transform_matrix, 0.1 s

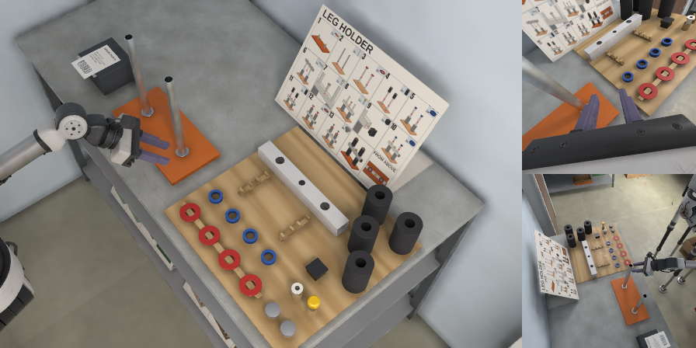R 693 174 914, 63 -48 -61, -60 -80 0, 36. Camera 324 -583 2039, 37 41 -83, 74 -67 0
matrix: 0.488 -0.603 0.631 0.693 -0.366 -0.798 -0.479 0.174 0.792 0.003 -0.610 0.914; gripper: 0.036

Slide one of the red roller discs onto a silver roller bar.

matrix: 0.526 -0.561 0.639 0.683 -0.348 -0.828 -0.439 0.126 0.776 0.009 -0.631 0.892; gripper: 0.066
